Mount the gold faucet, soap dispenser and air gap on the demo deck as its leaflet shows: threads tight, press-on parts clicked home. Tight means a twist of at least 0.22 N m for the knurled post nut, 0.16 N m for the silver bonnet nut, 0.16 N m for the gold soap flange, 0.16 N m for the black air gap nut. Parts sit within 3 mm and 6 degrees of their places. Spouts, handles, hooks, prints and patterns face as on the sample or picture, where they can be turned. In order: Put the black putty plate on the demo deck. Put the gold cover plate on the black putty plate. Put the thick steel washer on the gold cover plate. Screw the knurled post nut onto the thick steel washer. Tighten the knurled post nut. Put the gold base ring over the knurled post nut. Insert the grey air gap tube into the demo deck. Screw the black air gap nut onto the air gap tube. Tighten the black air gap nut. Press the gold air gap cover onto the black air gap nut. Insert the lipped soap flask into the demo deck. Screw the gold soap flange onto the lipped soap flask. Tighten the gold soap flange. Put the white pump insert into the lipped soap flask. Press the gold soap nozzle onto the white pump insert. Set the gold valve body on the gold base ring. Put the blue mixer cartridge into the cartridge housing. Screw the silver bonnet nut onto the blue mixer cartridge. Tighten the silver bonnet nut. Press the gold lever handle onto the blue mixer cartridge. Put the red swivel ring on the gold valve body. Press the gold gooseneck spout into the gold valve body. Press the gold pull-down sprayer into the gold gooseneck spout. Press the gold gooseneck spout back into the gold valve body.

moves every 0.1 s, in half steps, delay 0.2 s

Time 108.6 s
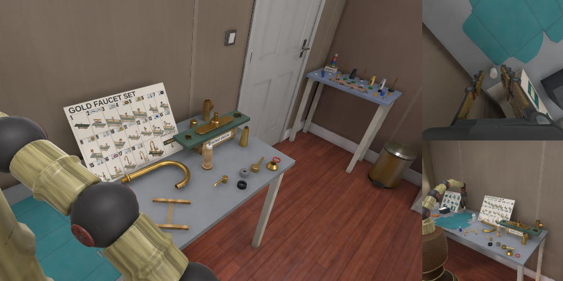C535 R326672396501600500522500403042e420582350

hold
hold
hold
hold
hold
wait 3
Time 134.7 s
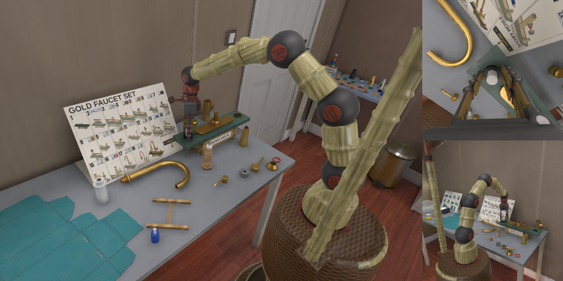C535 R497670507501600500461500592048e569550449

R503496500500386500500
R503496500500386500500
R503496500499384502500
R503496500499384502500
R503496500500386500500
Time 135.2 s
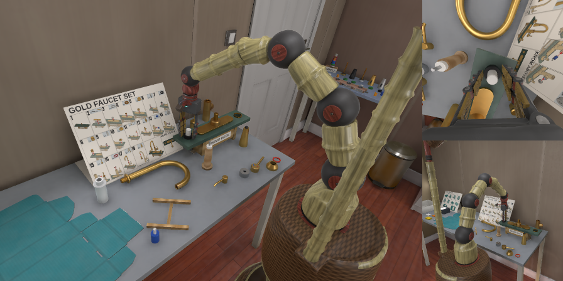C535 R496670506501600501403501525048e570550449

R503496500500386500500
R503496500500384500500
R503496500500384500500
R503496500500384500500
R503496500500386500500
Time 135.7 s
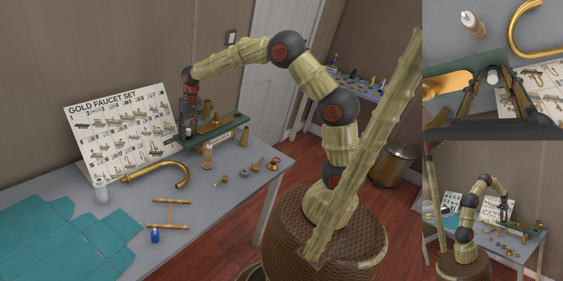C535 R497670506501600500435501424048e570550449

R503496500500386500500
R503496500500386500500
R503496500500384500486
R503496500500384500500
R503496500500388500500
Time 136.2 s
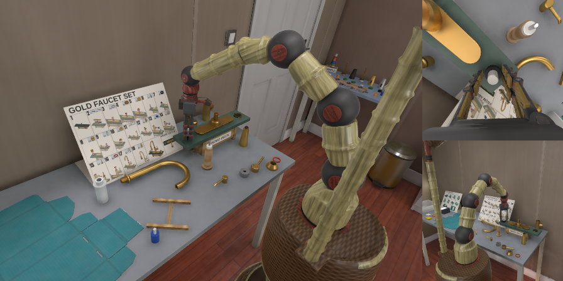C535 R497670506501600500521500402048e570550449

R501496498500406500500
R501496498500428500500
R503496500499460502500
R502496501499484502500
hold
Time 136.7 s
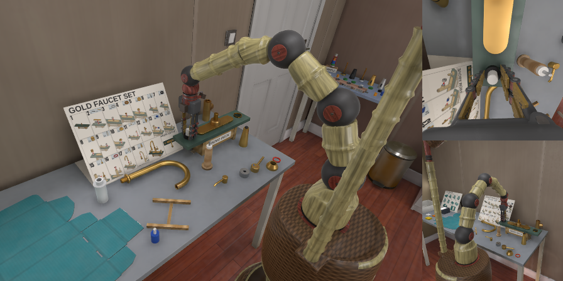C535 R497670506501600500581499442040e570550449

hold
R502496501502526501500
R502496501502554501500
R502496501500584500500
R502496501500604500500
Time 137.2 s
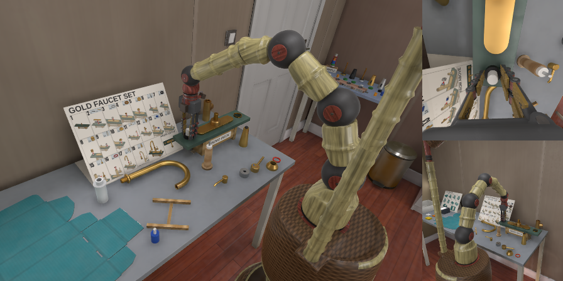C535 R497670506501600500566500424040e570550449

R502496501502614501500
R502496501502616501500
R502496501500616500500
R502496501500618500500
R502496501502618501500
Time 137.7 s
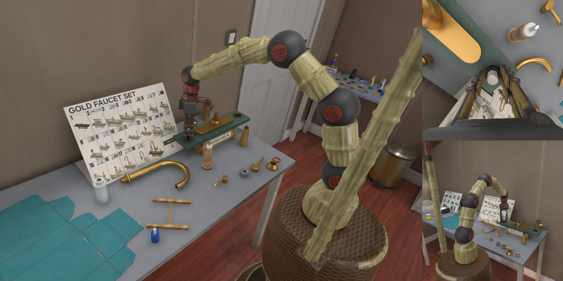C535 R497670506501600500483500401040e570550449

R500496503502616501500
R500496503500616500500
R500496503501618498500
R500496503503618500500
R500496503503616500500
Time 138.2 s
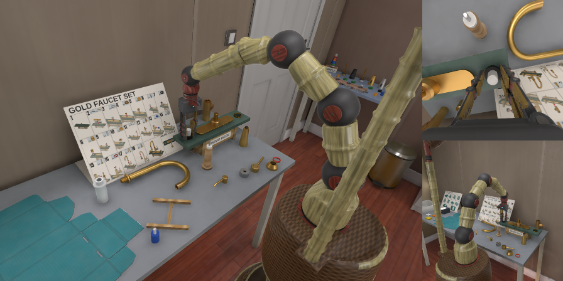C535 R497670506501600499404501473040e569550449

R500496503503616500500
R502496504503618500500
R502496504503618500500
R502496504501616498500
R502496504500616500500
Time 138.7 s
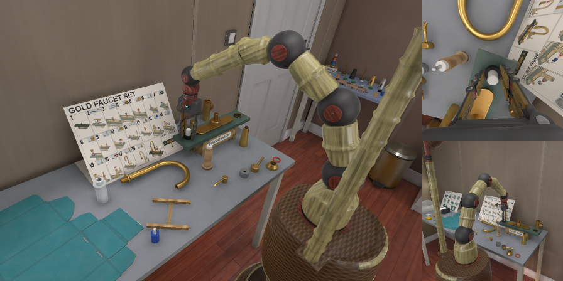C535 R497670506501600500420500560040e570550449

R503496503500616500500
R503496503501618498500
R503496503501614498510
R503496503500596500509
R503496503502570501500
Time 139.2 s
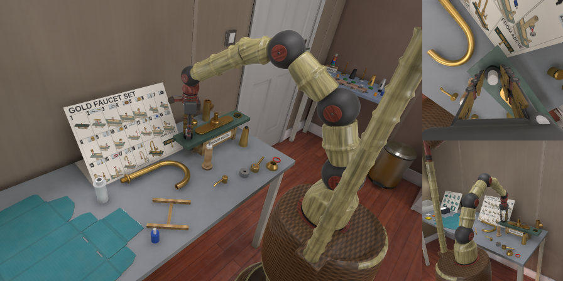C535 R496670506501600500508500600040e569550449

R503496503500518500500
R504496498500466500500
R504496498500422500500
R504496498500398500500
R503496500500386500500
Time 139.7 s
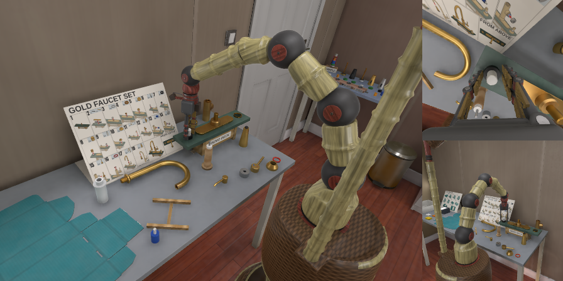C535 R497670507501600500510500600049e570550449

R503496500500384500500
R503496500500384500500
R503496500500386500500
R503496500500386500500
R503496500500386500500
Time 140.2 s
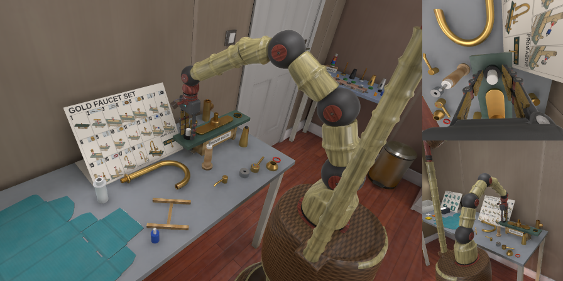C535 R497670506501600501421500561049e570550449

R503498500500384500500
R503498500500384500500
R503496500500384500500
R503496500500386500500
R503496500500386500500
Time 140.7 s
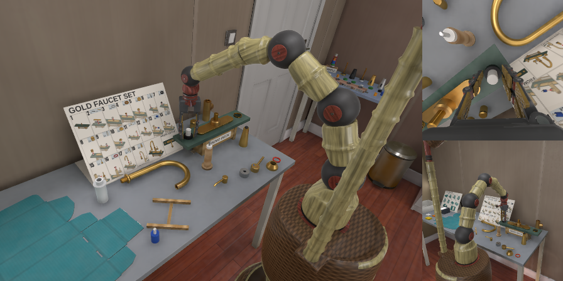C535 R497670506501600501406501465049e570550448

R503496500498386499500
R503496500498384499500
R503496500500384500500
R503498500499384502500
R503496500499386502486
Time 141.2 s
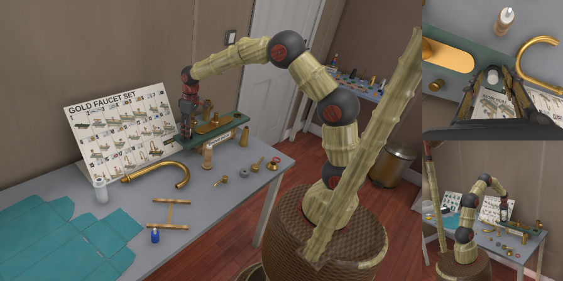C535 R497670506501600501480501402049e570550449

R503496500500386500500
R502496501502388501500
R501498498500404500500
R503496500500428500500
R503496500500460500500
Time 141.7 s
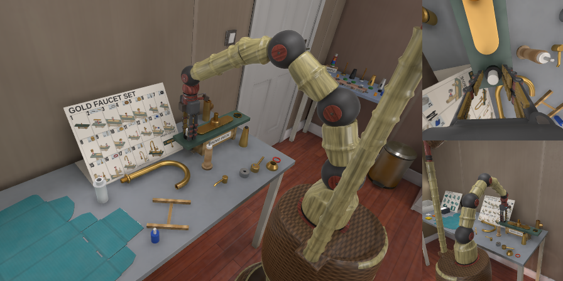C535 R497670506501600500574499433041e570550449

hold
hold
R502496501502500501494
hold
hold
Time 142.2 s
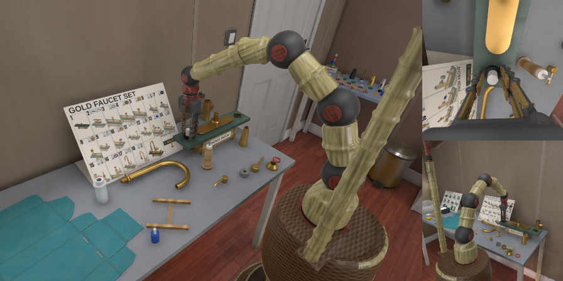C535 R497670506501600500581499442040e569550449

R502496501500526500500
R502496501500554500500
R502496501502584501500
R502496501502604501500
R502496501502614501500
R502496501502616501500
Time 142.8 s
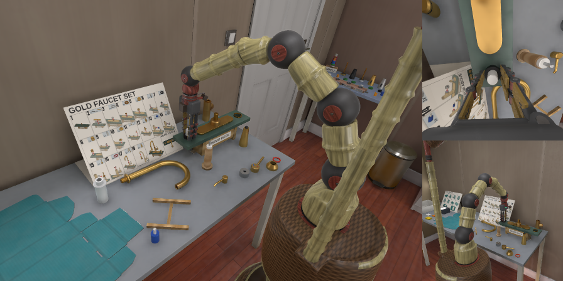C535 R497670506501600500551500414040e569550449

R502496501502618501500
R502496501502618501500
R502496501502618501500
R502496501502616501500
R500496503502616501500
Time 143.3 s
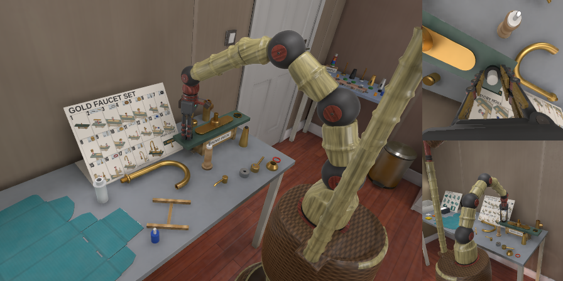C535 R497670506501600500445500416040e570550449

R500496503503618500500
R500496503503618500500
R502496504501616498500
R502496504500616500500
R503496503503618500500
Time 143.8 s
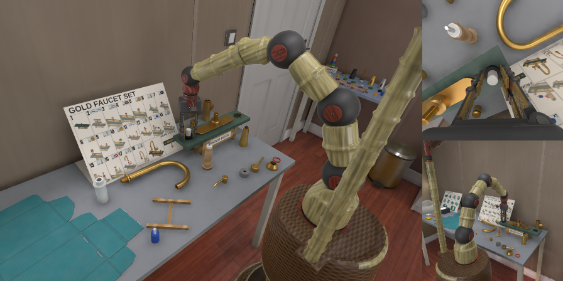C535 R497670506501600500400501492040e569550449

R503496503503618500500
R503496503501618498500
R503496503500616500500
R503496503500616500500
R503496503500618500500
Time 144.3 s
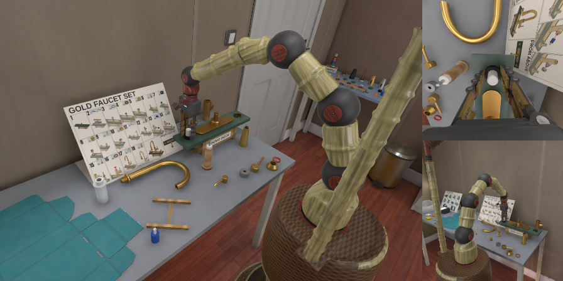C535 R496670506501600500449500586040e570550449

R503496503500614500510
R503496503500596500509
R503496503500570500500
R503496503500518500500
R503496503500466500500
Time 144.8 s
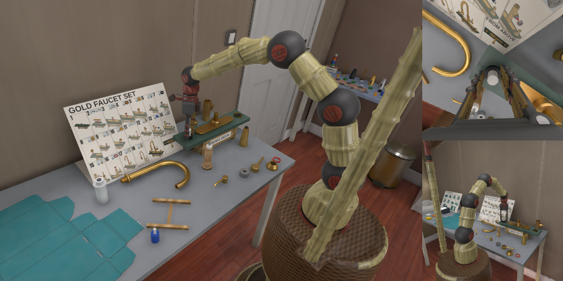C535 R496670506500600500533500595040e570550449

R503496500500424500500
R503496497500400500500
R503496497500388500500
R504496498500384500500
R503496500500384500500
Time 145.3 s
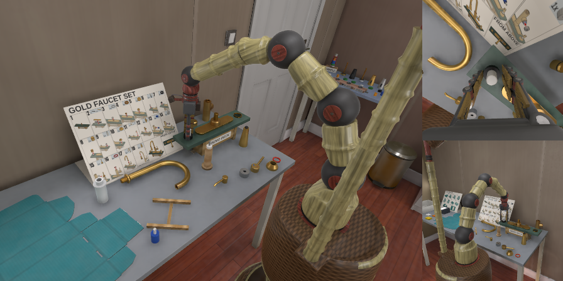C535 R496670506501600500470500596049e570550449

R503496500500384500500
R503498500500384500500
R503498500500384500500
R503496500500386500500
R503496500500386500500
